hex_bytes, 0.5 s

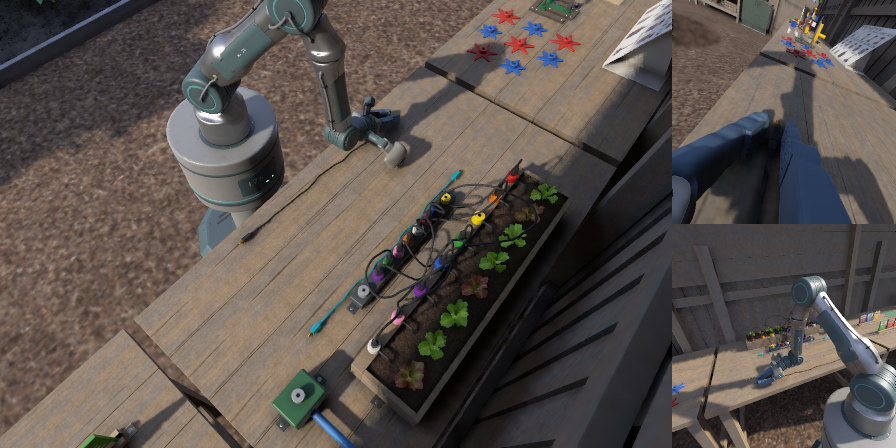R 174 967 954, 67 41 62, 71 -9 -70, 20. Base. Camera 987, -1 86 51, 100 1 0

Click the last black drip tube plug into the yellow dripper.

7EB7FC80A801804809E3C800800800
